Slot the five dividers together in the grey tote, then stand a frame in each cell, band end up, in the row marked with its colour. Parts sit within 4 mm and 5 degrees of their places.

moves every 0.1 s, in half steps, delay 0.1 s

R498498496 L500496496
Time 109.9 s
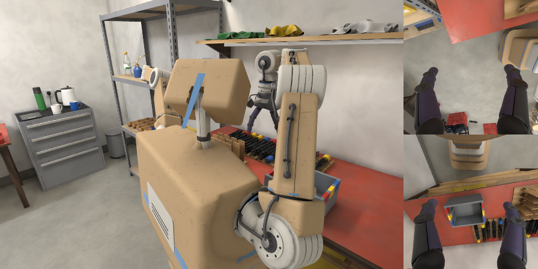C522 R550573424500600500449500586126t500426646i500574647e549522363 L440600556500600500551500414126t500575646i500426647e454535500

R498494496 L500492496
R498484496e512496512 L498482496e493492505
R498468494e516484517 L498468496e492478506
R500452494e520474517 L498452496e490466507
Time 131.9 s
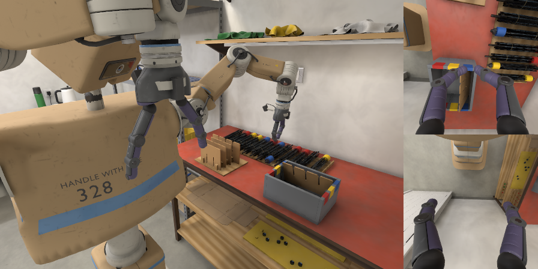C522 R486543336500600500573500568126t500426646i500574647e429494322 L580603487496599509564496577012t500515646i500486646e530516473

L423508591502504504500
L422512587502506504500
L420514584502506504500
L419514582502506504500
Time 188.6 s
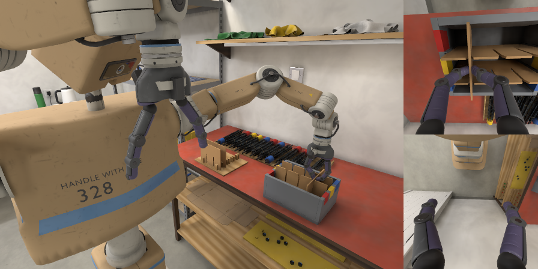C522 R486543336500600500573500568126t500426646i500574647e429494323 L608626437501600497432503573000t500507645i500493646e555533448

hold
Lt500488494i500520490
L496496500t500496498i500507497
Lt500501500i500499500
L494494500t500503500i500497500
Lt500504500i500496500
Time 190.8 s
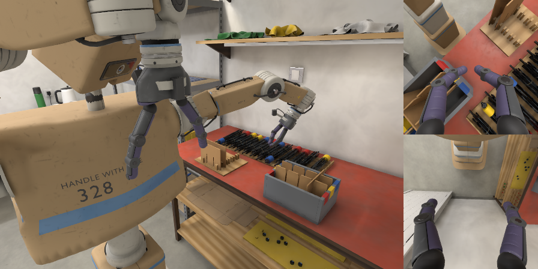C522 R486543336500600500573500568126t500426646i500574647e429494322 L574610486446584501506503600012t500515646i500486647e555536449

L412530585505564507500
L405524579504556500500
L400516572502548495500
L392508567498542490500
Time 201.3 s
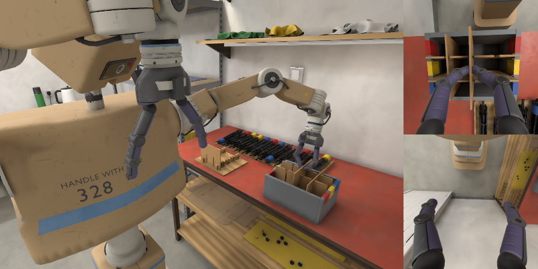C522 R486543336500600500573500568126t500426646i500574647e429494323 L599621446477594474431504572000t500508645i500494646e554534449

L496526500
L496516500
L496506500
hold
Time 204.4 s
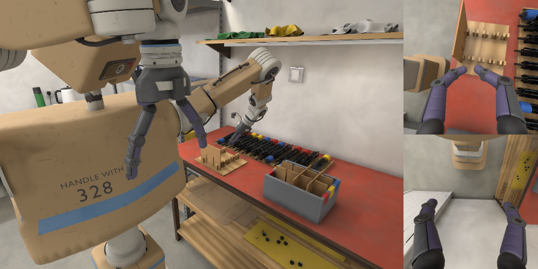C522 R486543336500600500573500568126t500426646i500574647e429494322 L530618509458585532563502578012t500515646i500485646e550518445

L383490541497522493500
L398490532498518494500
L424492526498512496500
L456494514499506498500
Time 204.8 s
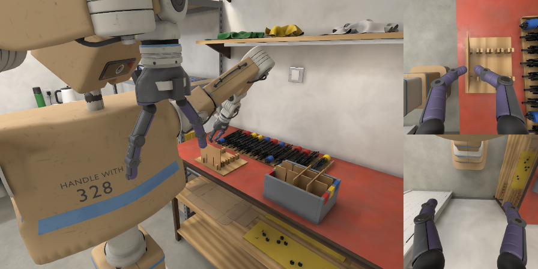C522 R486543336500600500573500568126t500426646i500574647e429494322 L509617518467587536574500567012t500515646i500485646e546517452

hold
hold
hold
hold
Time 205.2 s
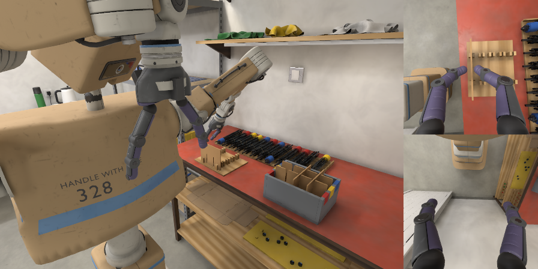C522 R486543336500600500573500568126t500426646i500574647e429494322 L506617519468588536575500566012t500515646i500485646e545518455

hold
L496498502
L499498503
hold
hold
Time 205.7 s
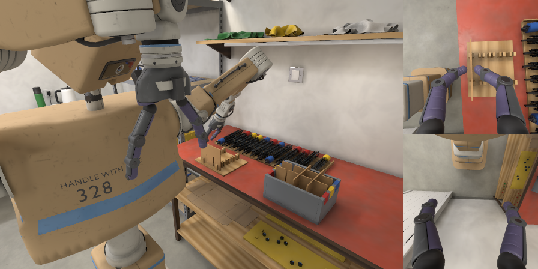C522 R486543336500600500573500568126t500426646i500574647e429494322 L506617519468588536575500566012t500515646i500485646e545518455

hold
L496514500
L496530500500502500500
L497536499
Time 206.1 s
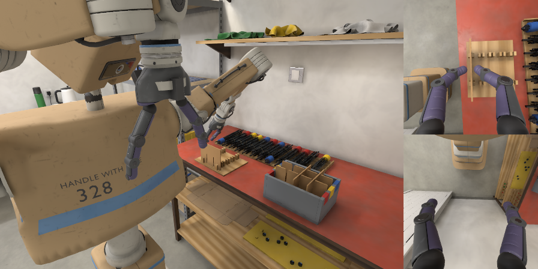C522 R486543336500600500573500568126t500426646i500574647e429494322 L506619519468588536575500566012t500515646i500485646e545519455

L498532501
L497528499
L496524500
L497512499
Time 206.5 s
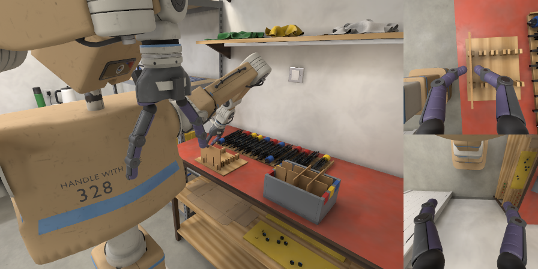C522 R486543336500600500573500568126t500426646i500574647e429494322 L506626519468588536575500566012t500515646i500485646e546523459

hold
L498498501
hold
Lt500495500i500505500
hold
Lt500495500i500505500
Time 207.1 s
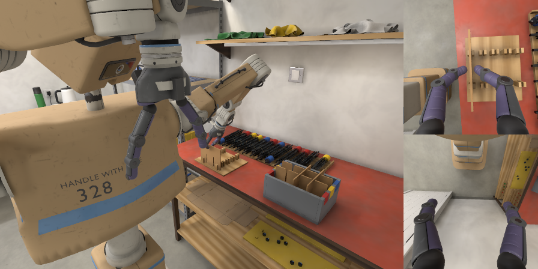C522 R486543336500600500573500568126t500426646i500574647e429494322 L506627519468588536576500566011t500514646i500486647e546524459

L496500500t500495500i500505500
Lt500495500i500505500
Lt500497499i500505498
L498496501t500491495i500515492
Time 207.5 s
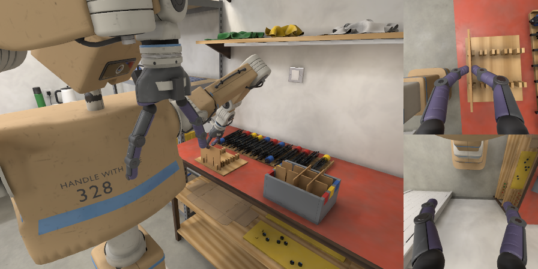C522 R486543336500600500573500568126t500426646i500574647e429494322 L506628519468588536576500566001t500508647i500490647e546525460

Lt500485491i500525485
L498490501t500482490i500527484
L497474499t500482490
L497456499
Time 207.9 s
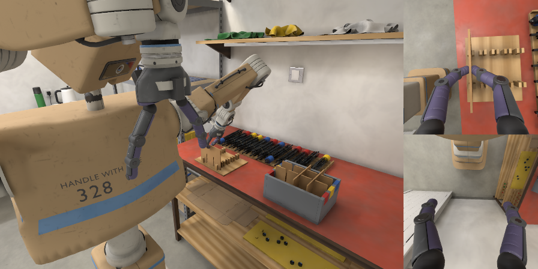C522 R486543336500600500573500568126t500426646i500574647e429494322 L506627519468588536576500566000t500507645i500492646e546524459

L500438500499498498500
L503430501499496498500
L512428502500490500500
L525434502500482500500
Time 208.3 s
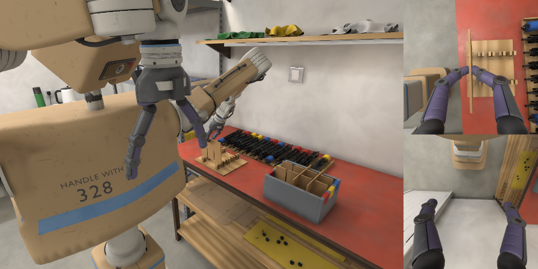C522 R486543336500600500573500568126t500426646i500574647e429494322 L507616519469588536575500566000t500507645i500492646e545517455

L541448504499472498500
L555462503499464498500
L564472497497460499500
L565476490497460499500
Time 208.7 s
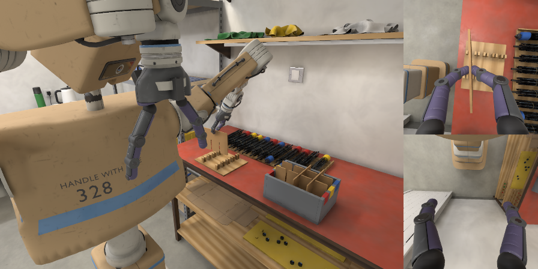C522 R486543336500600500573500568126t500426646i500574647e429494322 L515606519463588529562499579000t500507645i500492646e544512450

L568478482499458498500
L570478475499458498500
L575476466498458496500
L577476461498458496500
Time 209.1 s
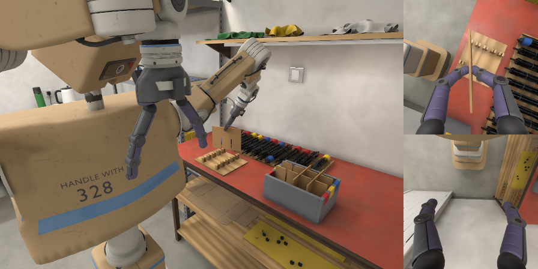C522 R486543336500600500573500568126t500426646i500574647e429494322 L529602515457589517536500593000t500507645i500492646e542511451

L580476453498458496500
L580476447498460496500
L582476437498458496500
L580476432499458498500
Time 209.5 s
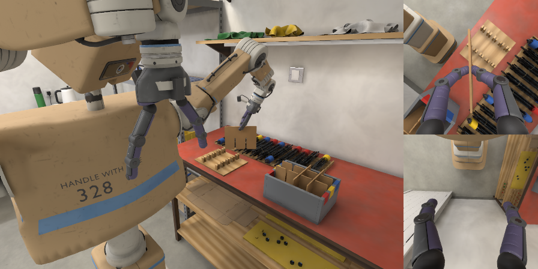C522 R486543336500600500573500568126t500426646i500574647e429494322 L546597506456590504508500600000t500507645i500492646e540510453

L579476425499458498500
L579476421499458498500
L575478421497460499500
L572480419498460501500
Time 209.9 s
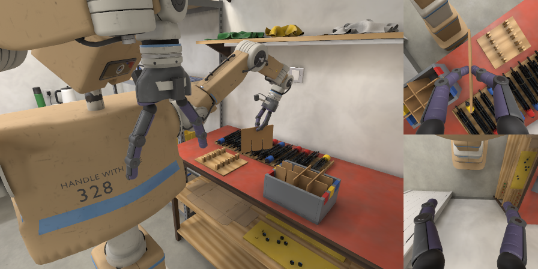C522 R486543336500600500573500568126t500426646i500574647e429494322 L563593490458590491479499598000t500507645i500492646e541511454

L568480419499460503500
L568480415497458503500
L563482413494458502500
L556484418494462502500e521532498
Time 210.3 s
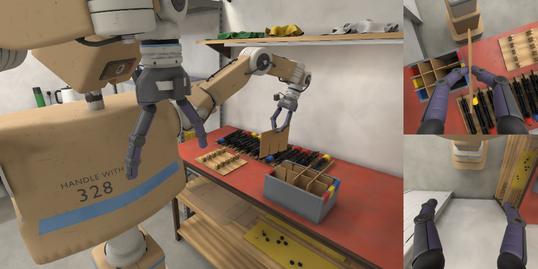C522 R486543336500600500573500568126t500426646i500574647e429494322 L579589473460589479452499588000t500507645i500492646e545516453

L545486431496468502500e516526497
L531490450496476502500
L515494474
hold
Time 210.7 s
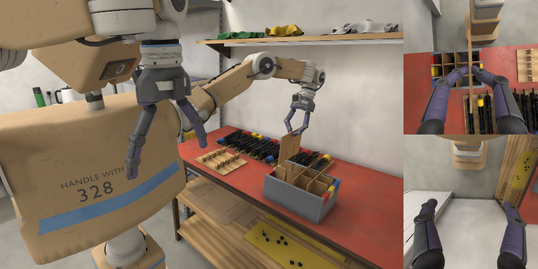C522 R486543336500600500573500568126t500426646i500574647e429494322 L589587458464588469433500575000t500507645i500492646e548520451

L496498500
hold
L496496500500498500500
L496496500
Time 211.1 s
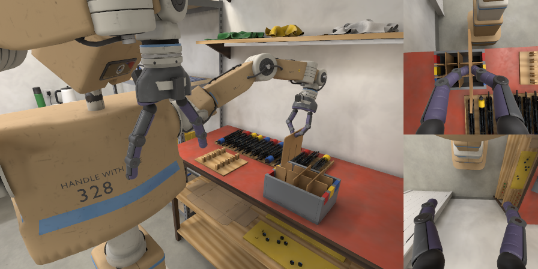C522 R486543336500600500573500568126t500426646i500574647e429494322 L590587457465588467432500574000t500507645i500492646e548521452

hold
L493500499501500497500
L490514496503500492500
L486528493504500490500
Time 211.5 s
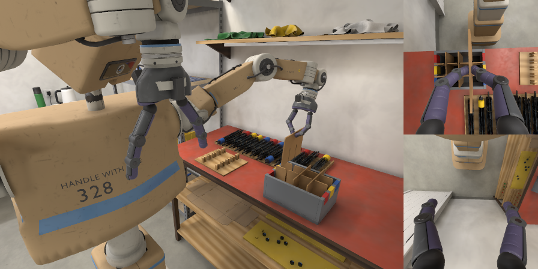C522 R486543336500600500573500568126t500426646i500574647e429494322 L590587457465588467431500573000t500507645i500492646e548521452

L486534493504500490500
L490530496503500492500
L493528499
L496526500
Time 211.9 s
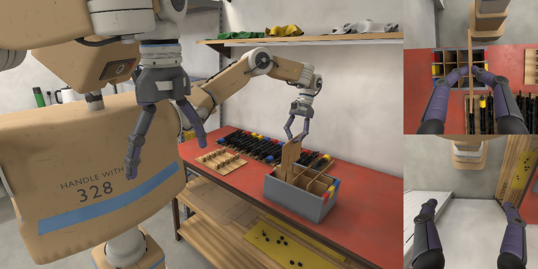C522 R486543336500600500573500568126t500426646i500574647e429494322 L588594456471591469432503573000t500507645i500492646e545517453

L496524500
L496520500
L494514500
L493510499
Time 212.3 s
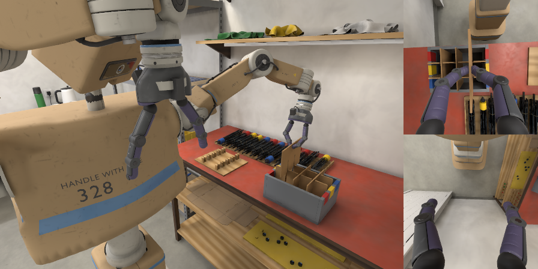C522 R486543336500600500573500568126t500426646i500574647e429494322 L588599456471591469432503573000t500507645i500492646e546519454

L492508497
L491506495
L491508495
L495512498
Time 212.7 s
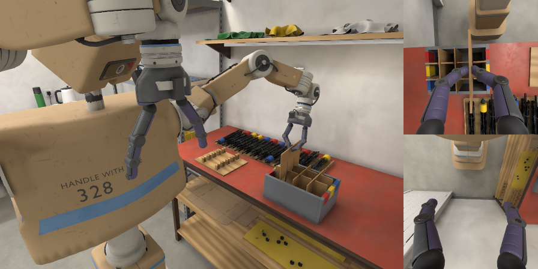C522 R486543336500600500573500568126t500426646i500574647e429494322 L588602455471591470432503573000t500507645i500492646e546519455

L498518501498498501500
L500524504497500503500
L503532507495500504500
L503536507493500505500
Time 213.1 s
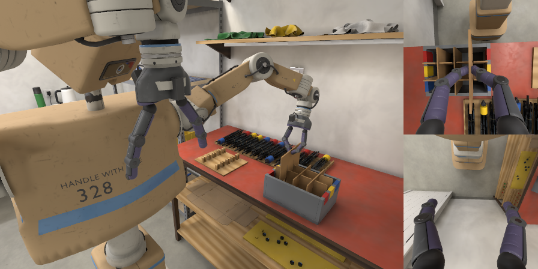C522 R486543336500600500573500568126t500426646i500574647e429494322 L588606455471590469431503573000t500507645i500492646e547522455

L503538507495500504500
L502540506497500503500
L499544503
L496550502
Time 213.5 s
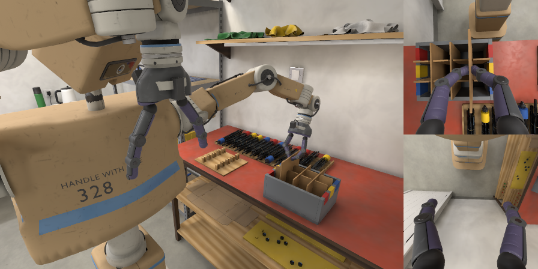C522 R486543336500600500573500568126t500426646i500574647e429494322 L589614457467588466431503573000t500507645i500492646e551532456

L496546500
L496536500
L496524500
L494516500
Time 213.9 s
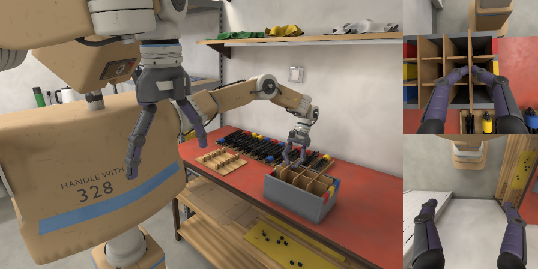C522 R486543336500600500573500568126t500426646i500574647e429494322 L590624457467588466431502573000t500507645i500492646e552540457

hold
L496498500
hold
hold
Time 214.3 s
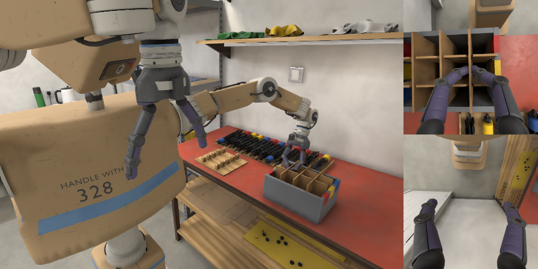C522 R486543336500600500573500568126t500426646i500574647e429494322 L590627457467588466431503573000t500507645i500492646e553541457

Lt500486492i500523487
L494496500t500494497i500510495
L494494500t500501500i500499500
Lt500502500i500497500
L495492498t500504500i500496500
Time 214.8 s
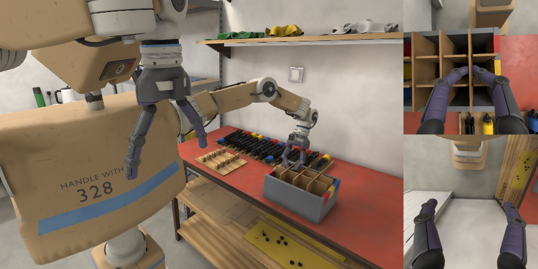C522 R486543336500600500573500568126t500426646i500574647e429494322 L590627457467588466431503573001t500508645i500491646e553541457

L495488498t500515500i500486500
L497470503500502500500t500520500i500482500
L497450508500504500500t500515500i500485500
L493434509497512499500t500507500i500492500
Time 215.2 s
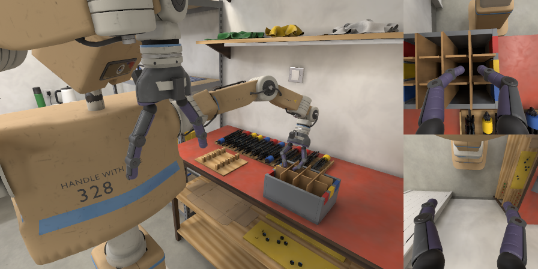C522 R486543336500600500573500568126t500426646i500574647e429494322 L590623458467588466432503573031t500525646i500477646e552540457

L481426510497522499500
L462420512496538500500
L443418515494548500500
L423430528492552497500
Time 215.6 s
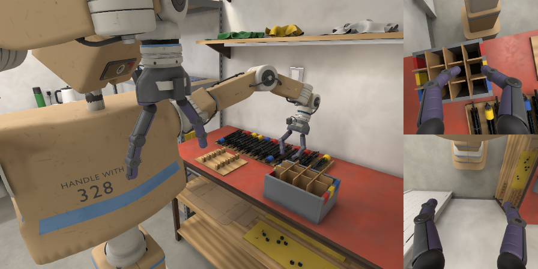C522 R486543336500600500573500568126t500426646i500574647e429494322 L586609460462587470447505585039t500528646i500472646e551531455

L409452543493548494500
L404484556494538492500
L401512564495526489500
L410546560495506487500
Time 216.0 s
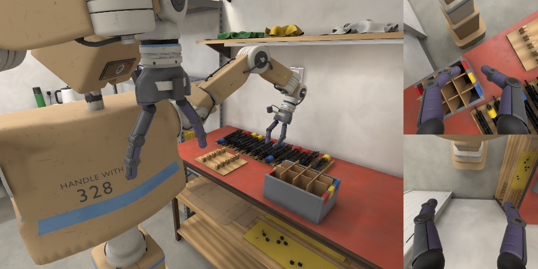C522 R486543336500600500573500568126t500426646i500574647e429494322 L568602470459588478475512596039t500528646i500472646e543514454

L424572552493490488500e468512559
L448588531492474491500e478540570
L470598511488462492500e478560577
L493596488487454495500
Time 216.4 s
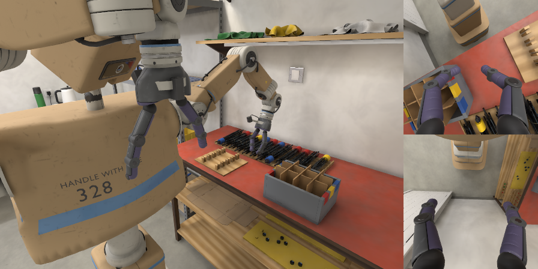C522 R486543336500600500573500568126t500426646i500574647e429494322 L556617479469590469466520592039t500528646i500472646e535515466

L509588475488450497500
L516578467488452497500
L516564471490460496500
L510534483494476496500
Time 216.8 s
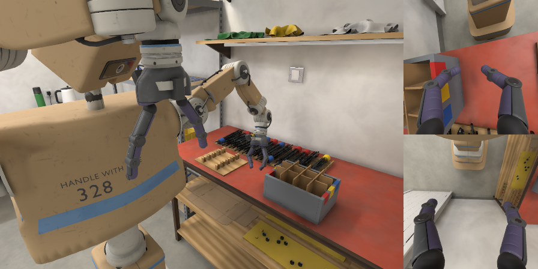C522 R486543336500600500573500568126t500426646i500574647e429494322 L558635473484586452439529573039t500528646i500472646e531529479

L501510493
hold
hold
hold
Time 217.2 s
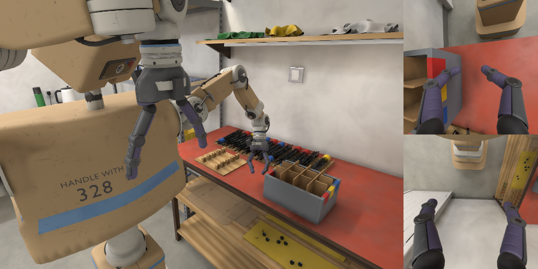C522 R486543336500600500573500568126t500426646i500574647e429494322 L559638472488586450434531568039t500528646i500472646e529533482

hold
B499501500
B495502500
B489505500
B483508500
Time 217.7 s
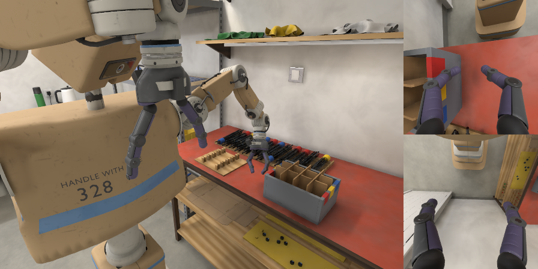C522 R486543336500600500573500568126t500426646i500574647e429494323 L559638473488586450434531569039t500528646i500472646e529533483

L497498503500500500500 B478511500
L498498501 B473514500
B467517500
B462519499
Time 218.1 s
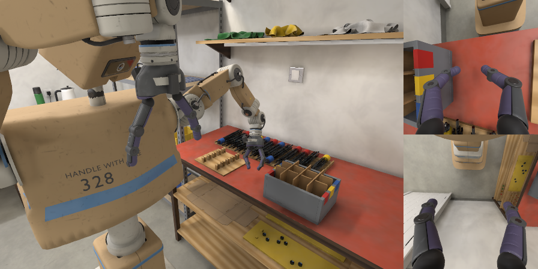C522 R483543347500600500573500568126t500426646i500574647e426494332 L556638483488586450434531569039t500528646i500472646e527533492

B459521499
B454523500
B451525500
B448526500
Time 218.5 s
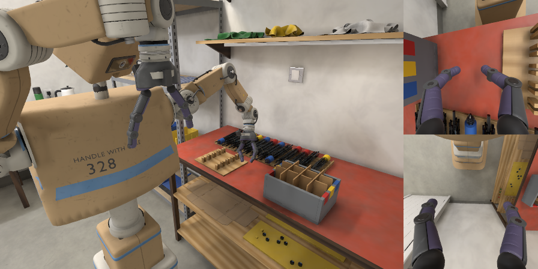C522 R477543366500600500574500568126t500426646i500574647e421494350 L551638502488586450434531569039t500528646i500472646e522533510

B446527500
B443529500
B442530500
B441530500
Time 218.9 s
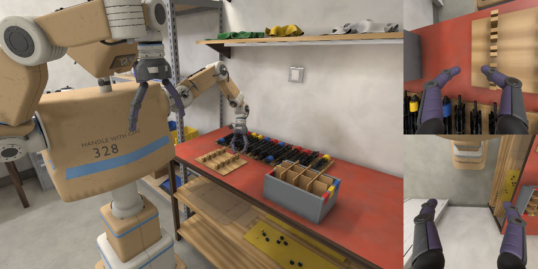C522 R471543390500600500574500568126t500426646i500574647e414494374 L544638526488586450434531569039t500528646i500472646e515533533

B441529500
B442529499
B444528499
B446528500
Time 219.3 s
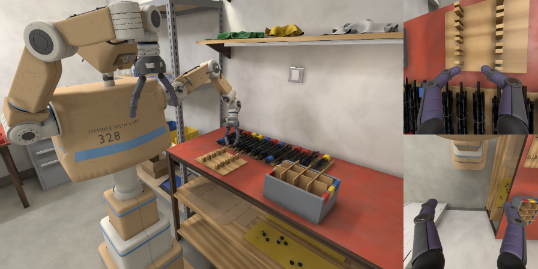C522 R463543416500600500574500568126t500426646i500574647e407494400 L537638551488586450434531569039t500528646i500472646e508533559

B447527500
B451525500
B452524500
B457521500
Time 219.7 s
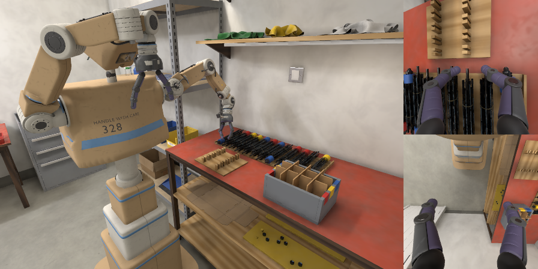C522 R457543439500600500574500568126t500426646i500574647e400494423 L530639574488586450434531569039t500528646i500472646e501533582

B461519500
B467517500
B471515500
B476512500
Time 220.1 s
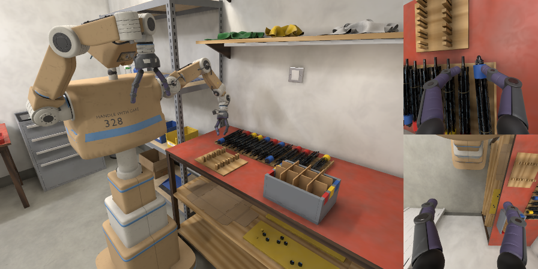C522 R452543455500600500574500568126t500426646i500574647e395494440 L525638591488586450434531569039t500528646i500472646e496533599

B482509500
B487506500
B493503500
hold
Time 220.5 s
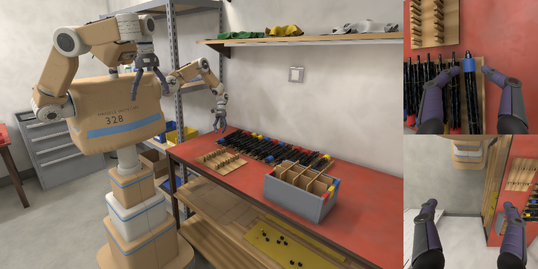C522 R450543463500600500574500568126t500426646i500574647e393494449 L523639598488586450434531569039t500528646i500472646e494533608

hold
hold
hold
hold
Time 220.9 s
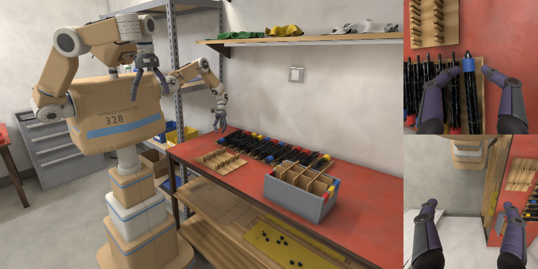C522 R450543462500600500574500568126t500426646i500574647e393494449 L523638598488586450434531569039t500528646i500472646e494533609

hold
hold
hold
L500514485500498500500
L503530471
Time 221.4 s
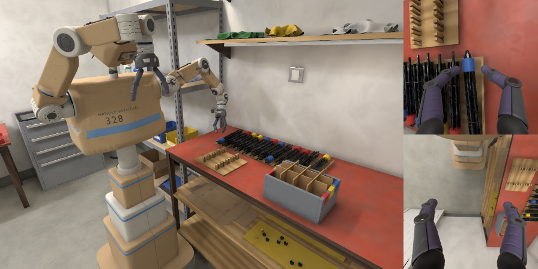C522 R450543462500600500574500568126t500426646i500574647e393494449 L523638598488586450434531569039t500528646i500472646e494533609

L500536465500496500500
L497532473
L493532477
L491530480
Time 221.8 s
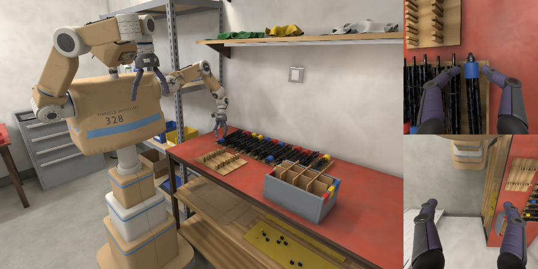C522 R450543462500600500574500568126t500426646i500574647e393494449 L524646592489586450433531567039t500528646i500472646e496537608

L495522483
L499514487
L505508491
L506506493
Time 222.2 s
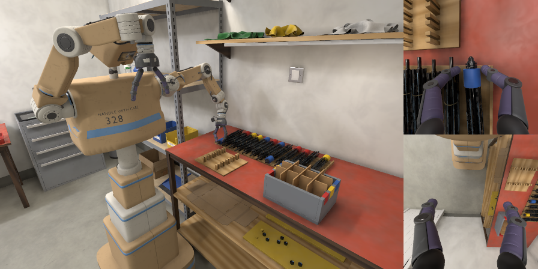C522 R450543462500600500574500568126t500426646i500574647e393494449 L523651589489586450433531567039t500528646i500472646e497541608

L504502494
L502502495t500500501
hold
hold
